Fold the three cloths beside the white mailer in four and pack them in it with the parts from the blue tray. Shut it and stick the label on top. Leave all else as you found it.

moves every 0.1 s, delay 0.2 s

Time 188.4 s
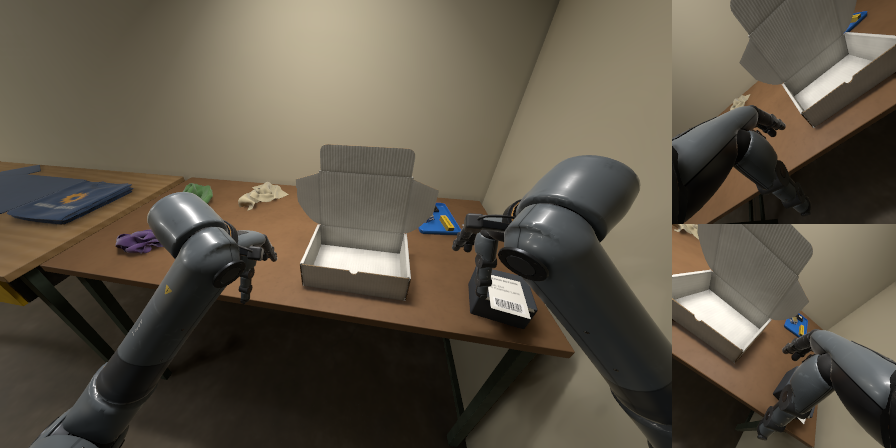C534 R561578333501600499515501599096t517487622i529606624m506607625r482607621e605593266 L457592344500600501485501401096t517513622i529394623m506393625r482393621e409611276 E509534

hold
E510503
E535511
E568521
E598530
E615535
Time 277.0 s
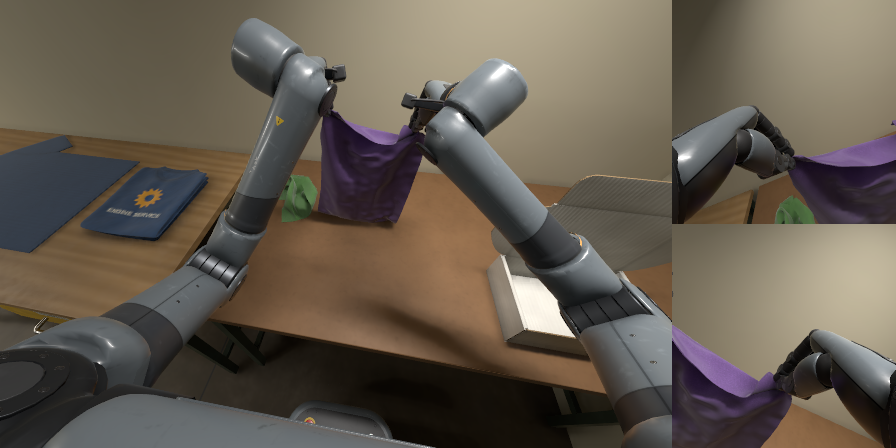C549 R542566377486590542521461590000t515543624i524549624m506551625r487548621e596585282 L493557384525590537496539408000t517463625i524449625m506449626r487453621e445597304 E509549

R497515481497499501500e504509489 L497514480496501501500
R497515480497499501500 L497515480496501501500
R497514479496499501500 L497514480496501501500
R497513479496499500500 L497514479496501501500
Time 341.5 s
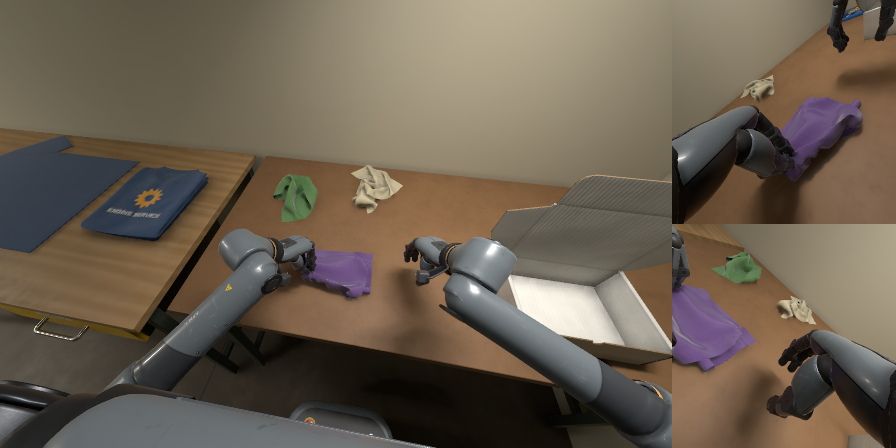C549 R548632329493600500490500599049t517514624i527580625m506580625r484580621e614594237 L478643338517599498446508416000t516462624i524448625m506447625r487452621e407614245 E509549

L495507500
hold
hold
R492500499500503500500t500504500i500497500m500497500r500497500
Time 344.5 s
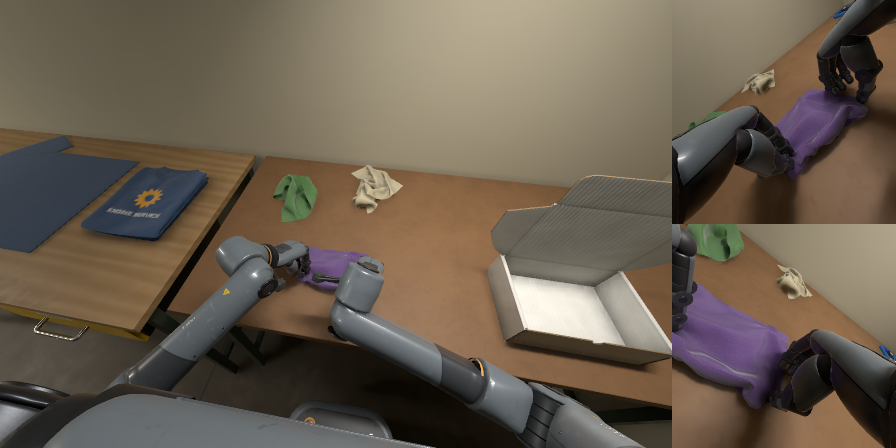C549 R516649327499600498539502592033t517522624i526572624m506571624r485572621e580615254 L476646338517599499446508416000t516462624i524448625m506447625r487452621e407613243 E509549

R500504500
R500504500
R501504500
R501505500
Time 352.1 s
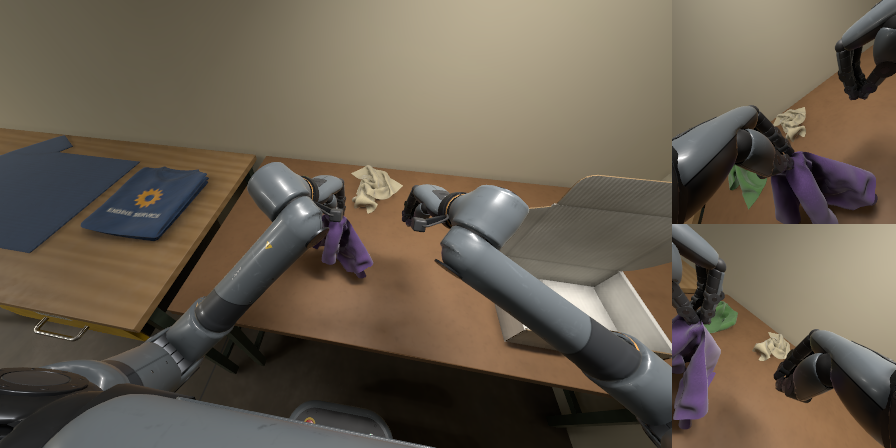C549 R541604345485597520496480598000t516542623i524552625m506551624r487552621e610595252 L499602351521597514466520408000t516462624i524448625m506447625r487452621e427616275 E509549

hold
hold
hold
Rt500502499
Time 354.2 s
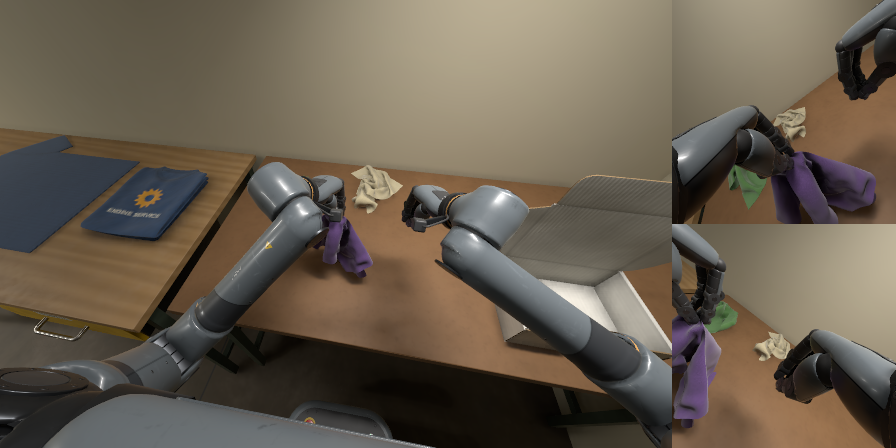C549 R541605344482597519497481598000t516541622i524553625m506552624r487553621e610596249 L499602351521597514466520408000t516462624i524448625m506447625r487452621e427616275 E509549

R499525490497502516500i502522499m500520499 L500500499
R498526490497502516500t501489499m500511498r499510499
R498526490497502517500r499507499
R498526490496502517500
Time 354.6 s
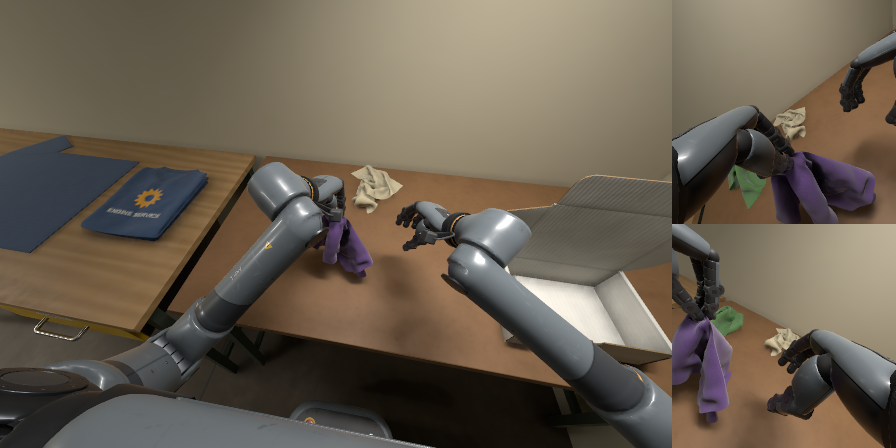C549 R539616340460590515504486599059t516508624i527585625m506582625r484580622e608601237 L499602351521597514466520408000t516462624i524448625m506447625r487452621e427616275 E509549

R499526491497502516500
R498527491497502516500i500499499
R498527490496502516500t500501500
R498525490496502516500
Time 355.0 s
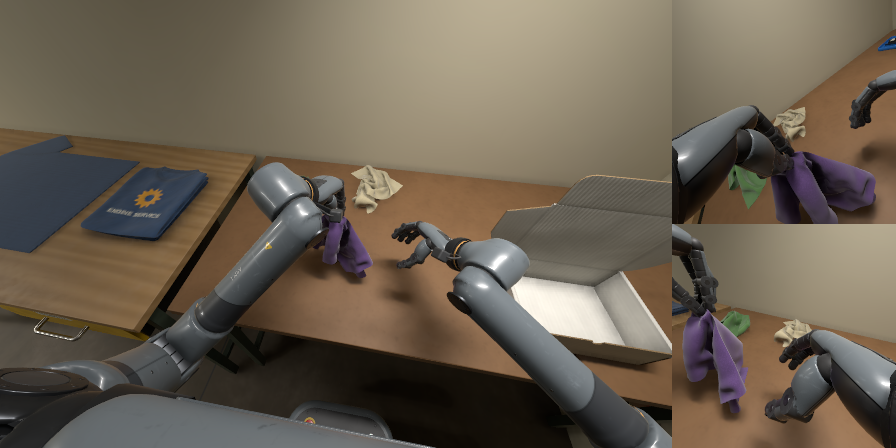C549 R538626336441580512509492599062t516508623i527586625m506585625r484585621e605605226 L499602351521597514466520408000t516462624i524448625m506447625r487452621e427616275 E509549

R499521492497502513500
R499515494498502509500
R499507497499501505500
R500503499
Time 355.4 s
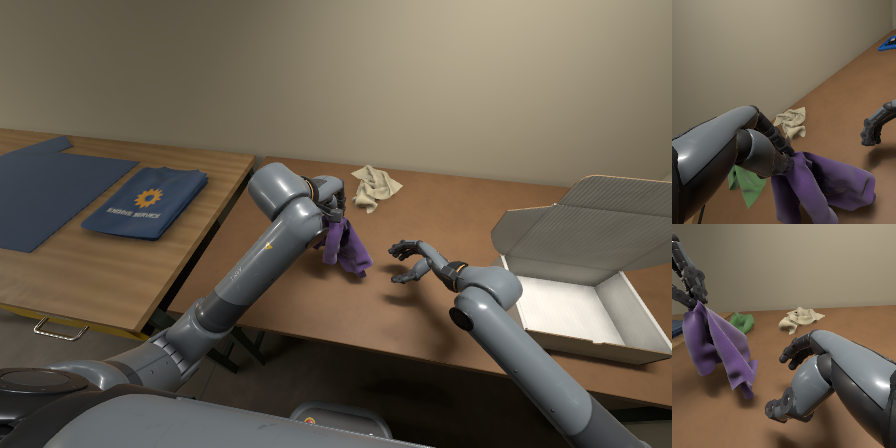C549 R537635333426567510513499599060t517508623i527585624m506585625r484585621e603606219 L499602351521597514466520408000t516462624i524448625m506447625r487452621e427616275 E509549

hold
hold
R496501498500503500500t500504500i500497500m500497500r500497500
R491502496500506499500t500506500i499495500m500492500r500495500
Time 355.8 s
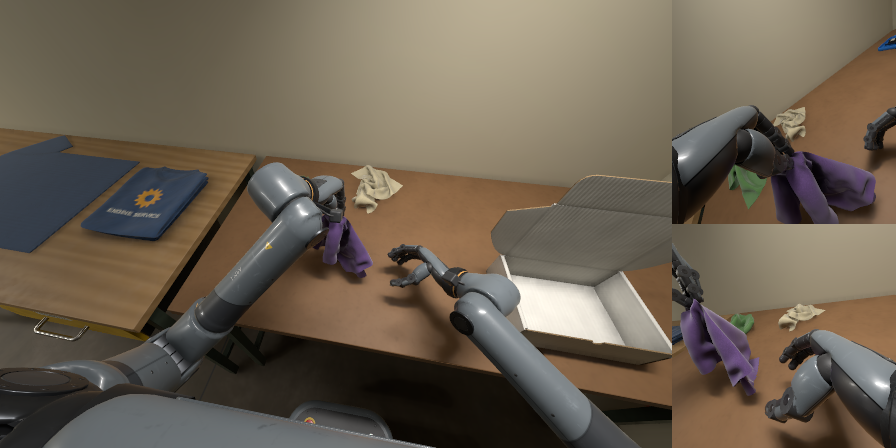C549 R536636332424564510514500599060t517508623i527585624m506585625r484585621e603606219 L499602351521597514466520408000t516462624i524448625m506447625r487452621e427616275 E509549

R487504494500509499500i499494500m500495500
R484506494500511499500t500505500i500495500m500495499r500495500
R483507495500512499500t500504500i500495500m500496499r500495500
R483507497500513498500t500504500m500496500r500495500e451517484
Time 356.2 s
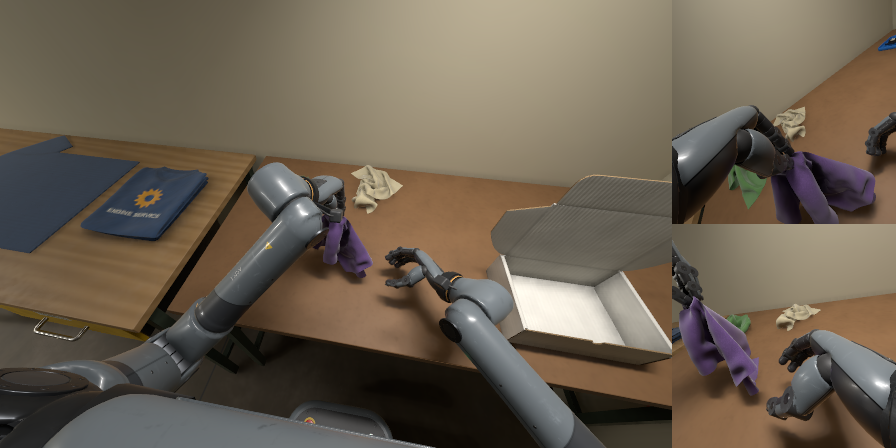C549 R532638330427565520526500597048t517514623i526579624m506579625r484580621e590613212 L499602351521597514466520408000t516462624i524448625m506447625r487452621e427616275 E509549

R483508499499513498500t500502500i500499500m500500501
R483507500499512499500t501508499i500496500m500498500r500499500
R484506502500509499500t500501500i500499500m500499500
R485506504500506499500t500506500i500496500m500497500e476504500
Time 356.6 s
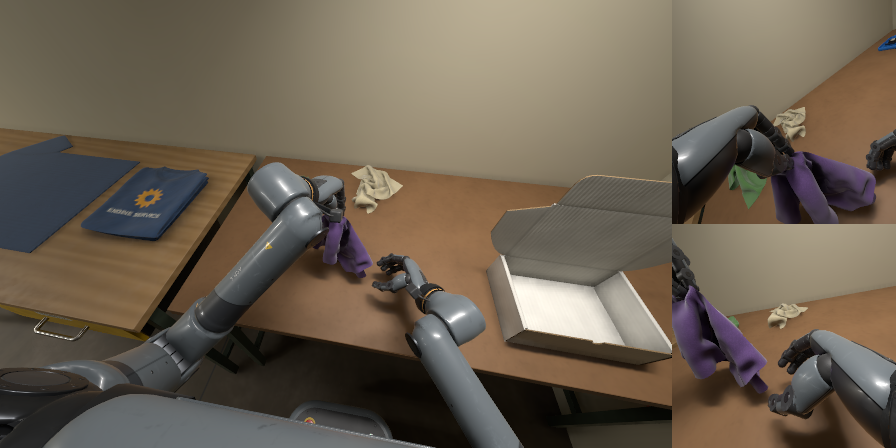C549 R526640330432567531542500591042t517518623i526576624m506576625r485575621e569620206 L499602351521597514466520408000t516462624i524448625m506447625r487452621e427616275 E509549

R485507506500503500500t500497501i500501500m500501500e492503507
R487506509500502500500m500501500e500503511
R490505509m500501500e501503511
R493504507500501500500e501502508
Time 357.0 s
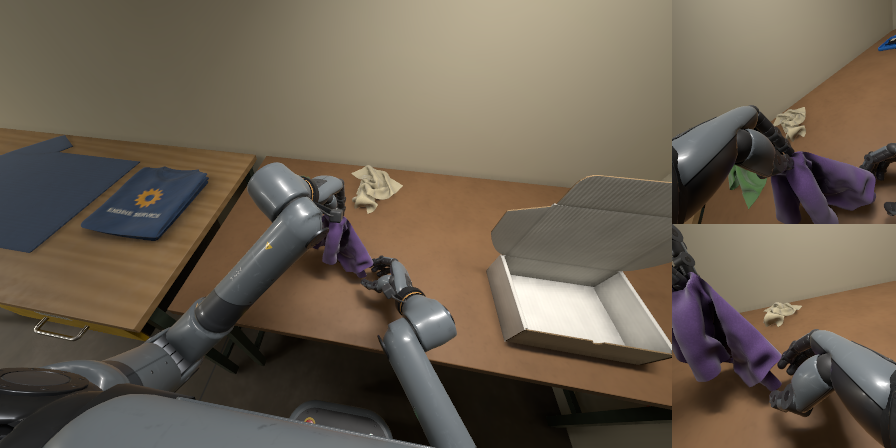C549 R519643333436567536549500587038t517520624i526574625m506575625r485575621e562621208 L499602351521597514466520408000t516462624i524448625m506447625r487452621e427616275 E509549

R496502503e501501504
Re501501501
hold
hold
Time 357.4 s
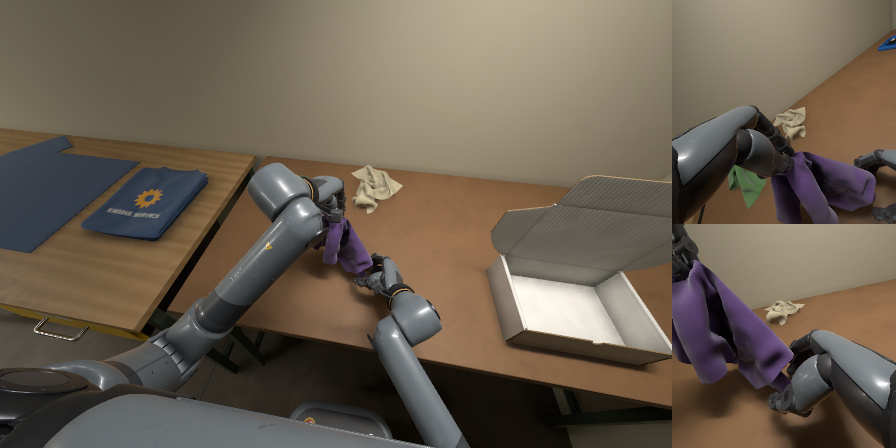C549 R517645335436567537550500587040t517519624i526575625m506575625r485575621e563622211 L499602351521597514466520408000t516462624i524448625m506447625r487452621e427616275 E509549

R500500500
hold
Rt500504500i500498500m500497500r500497500
Rt500506500i500496500m500495500r500495500
Ri500496500m500495500r500495500
Rt500505500i500496500m500495500r500495500
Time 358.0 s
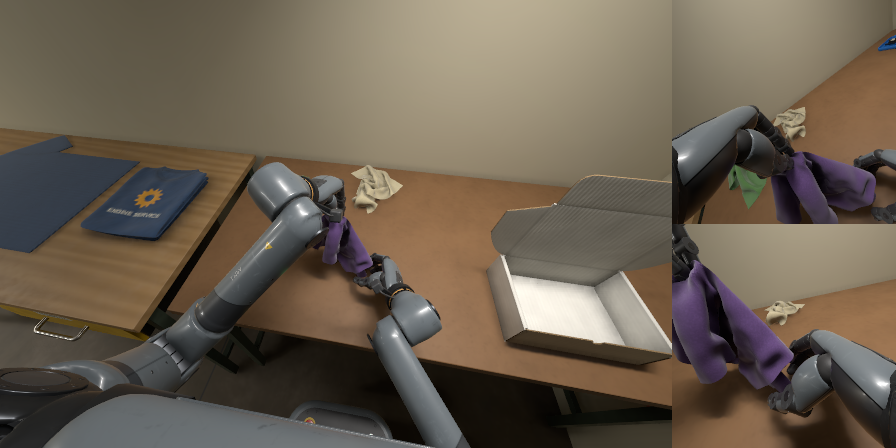C549 R517644335436567537550500587037t517520624i526574624m506574625r485574621e563622211 L499602351521597514466520408000t516462624i524448625m506447625r487452621e427616275 E509549

Rt500505500i500496500m500495500r500495500
Rt500505500i500496500m500495500r500495500
Rt500504500i500496500m500495500r500495500
Rt500505500i500496500m500495500r500495500
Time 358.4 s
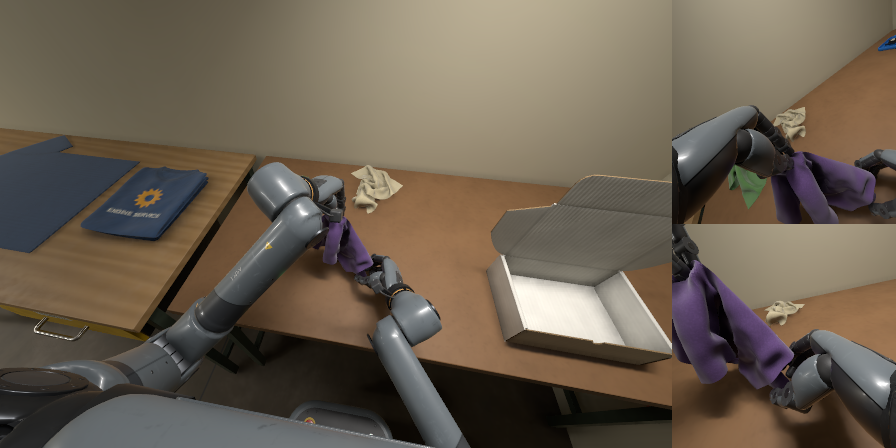C549 R517644335436567537550500587024t517527624i525568625m506567625r486567621e563622211 L499602351521597514466520408000t516462624i524448625m506447625r487452621e427616275 E509549

Rt500505500i500496500m500495500r500495500
Rt500505500i500496500m500495500r500495500
Rt500505500i500496500m500495500r500495500
Rt500505500i500495500m500495500r500495500
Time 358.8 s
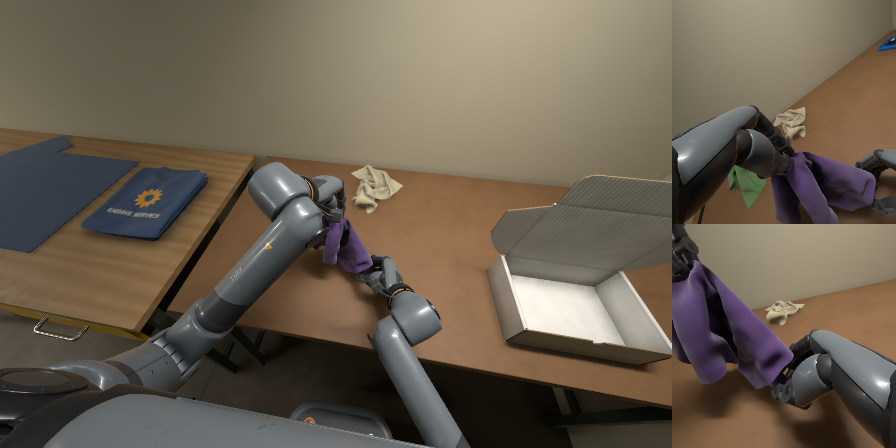C549 R517644335436567537550500587013t517533624i525564625m506561625r486561621e563622211 L499602351521597514466520408000t516462624i524448625m506447625r487452621e427616275 E509549

Rt499505500i500495500m500495500r500495500
Rt499505500i500495500m500495500r500495500
Rt500506500i500495500m500494500r500495500
Rt500506500i500495500m500494500r500495500
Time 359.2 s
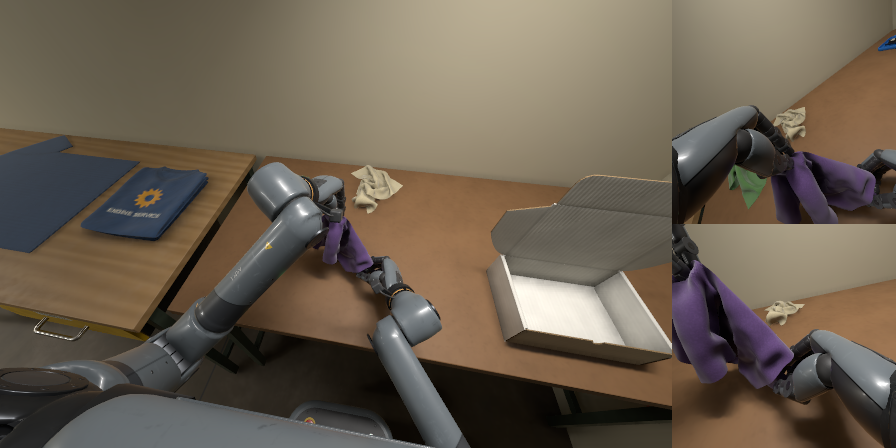C549 R517644335436567537550500587001t517539624i524558625m506555625r487555621e563622211 L499602351521597514466520408000t516462624i524448625m506447625r487452621e427616275 E509549

Rt500507499i499494500m500494499r500495500
Rt500504498i499493499
Rt501508498i500495499
Rt501515496i499494497m500494497
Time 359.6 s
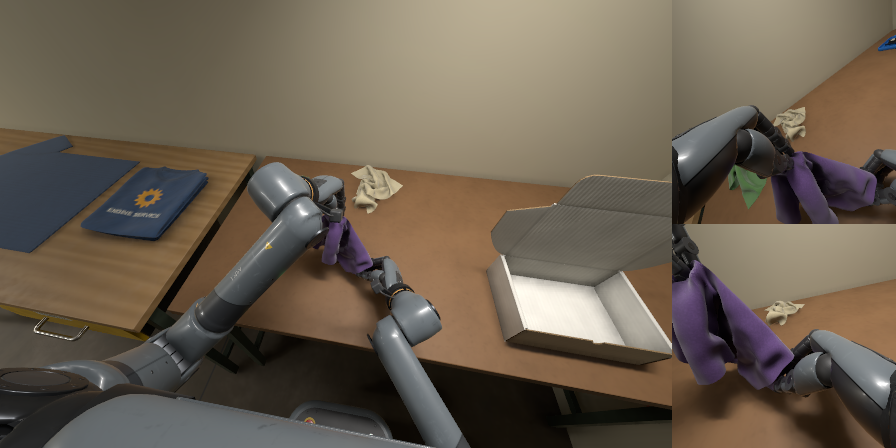C549 R517644335436567537550500587000t516538625i524554626m506552626r487548621e563622211 L499602351521597514466520408000t516462624i524448625m506447625r487452621e427616275 E509549

Rt502521493i499491496m500493496
Rt503524492i499489495m500492496
hold
hold
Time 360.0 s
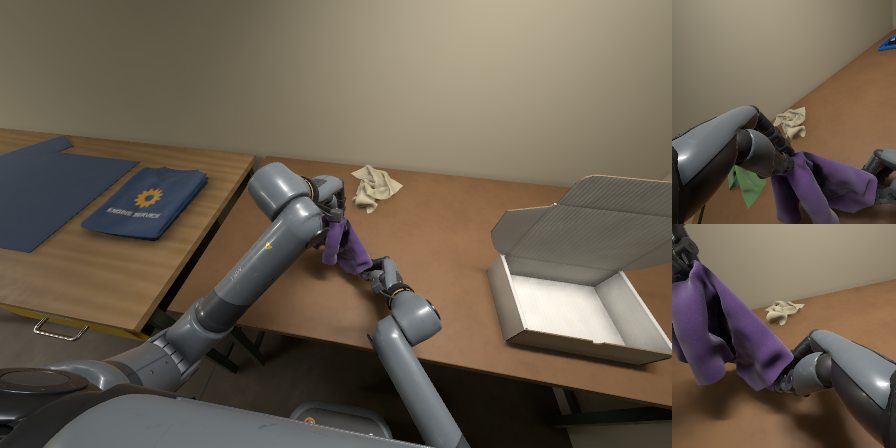C549 R517644335436567537550500587000t516540625i524554626m506552627r487548621e563622211 L499602351521597514466520408000t516462624i524448625m506447625r487452621e427616275 E509549

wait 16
R503496500500499499500
R506491500500498498500
R510486501499497496500
R512483502499496495500
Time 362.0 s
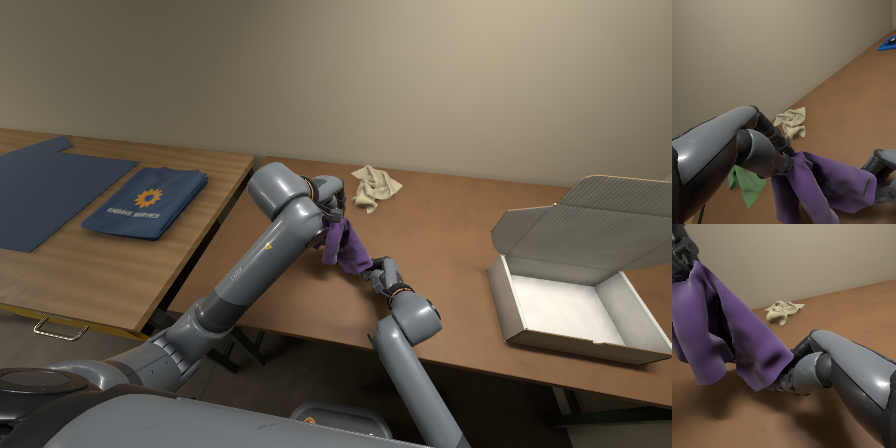C549 R518643335437568536549499587000t516541625i524555626m506552627r487547621e565622211 L499602351521597514466520408000t516462624i524448625m506447625r487452621e427616275 E509549

R513480503499496495500
R513480503498495495500
R513480503498495494500
R513480503499495494500
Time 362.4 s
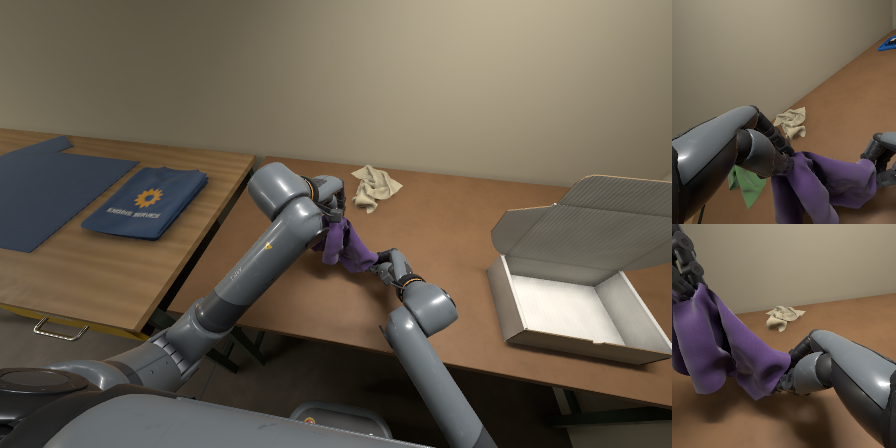C549 R523636336439573532544497590000t516541625i524555626m506552627r487547621e573621216 L499602351521597514466520408000t516462624i524448625m506447625r487452621e427616275 E509549

R512481503499495494500e522494516
R511481504500495493500e521493517
R511480505501495491500
R511479505501494490500
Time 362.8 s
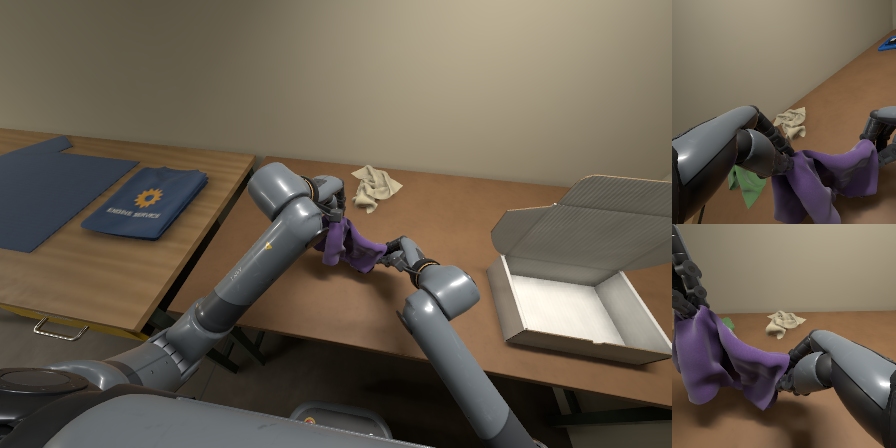C549 R528628337444579526537495593000t516541625i524555626m506552627r487547621e583619223 L499602351521597514466520408000t516462624i524448625m506447625r487452621e427616275 E509549

R510480505501494491500
R510480506501494491500
R510480506501494490500
R510480506502494490500
